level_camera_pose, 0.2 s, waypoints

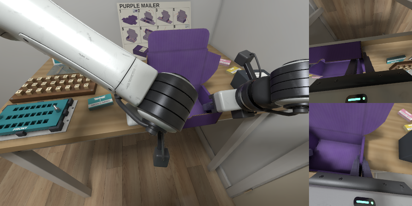R 193 320 310, -11 80 59, 98 0 18, 9. L -7 316 271, -9 79 61, -98 2 -18, 22. Base. Head 4 44. Camera 343, 0 69 72, 100 0 0
R548580328489580559598500518009 L498579318491579561402502482022 B500500500 E500500

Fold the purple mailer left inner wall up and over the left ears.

R548580328489580559598500518000 L496580318490581558402500482009
